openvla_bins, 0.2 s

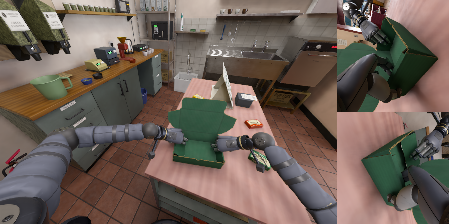R 280 203 634, 1 33 94, -100 4 0, 7, tips 14 36 122, 23 59 125, 5 55 122, -10 44 55, -22 41 51. L 57 167 647, 21 31 93, -97 -7 24, 41, tips 15 -19 124, 24 -76 126, 6 -74 125, -10 -40 66, -22 -39 59. Base. Camera 598, 0 -77 -64

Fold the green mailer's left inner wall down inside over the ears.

128 128 128 128 128 128 0 128 128 128 128 128 128 128 128 128 128 128 128 128 128 128 127 131 132 125 143 132 99 128 128 128 128 128 128 128 129 128 128 128 128 128 128 128 128 128 128
